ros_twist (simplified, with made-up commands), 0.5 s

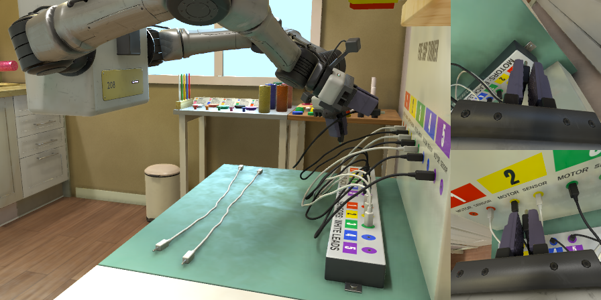R 680 -27 219, 89 7 -44, -3 -98 -20, 11. L 619 160 127, 22 6 -97, 80 57 21, 11. Base. Camera 628 -980 323, -26 94 -22, 96 27 1

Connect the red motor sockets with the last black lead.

right_twist: {linear: {x: 0.000, y: 0.000, z: 0.000}, angular: {x: 0.00, y: 0.00, z: 0.00}}
right_gripper: {position: 0.000}
left_twist: {linear: {x: 0.088, y: -0.047, z: -0.028}, angular: {x: -0.59, y: -0.16, z: 0.37}}
left_gripper: {position: 0.000}
cmd_vel: {linear: {x: 0.000, y: 0.000}, angular: {z: 0.000}}
